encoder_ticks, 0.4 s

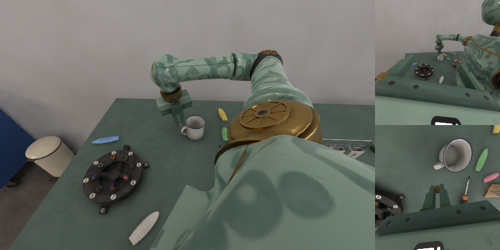R joints 65 86 -60 124 129 -123 -55, 332 -420 144, -12 -11 -99, -69 -71 17, 11. L joints 21 48 30 129 -72 94 -63, 314 240 408, 10 -99 -7, -99 -10 -12, 110. Torso joints 338. Base. Head -61 44. Camera 106 -72 528, 35 -63 -69, -87 -48 0
2782,3021,1366,3460,3514,649,1419,11,2285,2596,2389,3514,1232,3117,1334,110,338,0,0,2048,1354,2549

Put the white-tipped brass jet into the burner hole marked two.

2871,2804,1321,3329,3631,578,1466,0,2284,2595,2389,3514,1232,3117,1333,110,338,0,0,2048,1354,2548
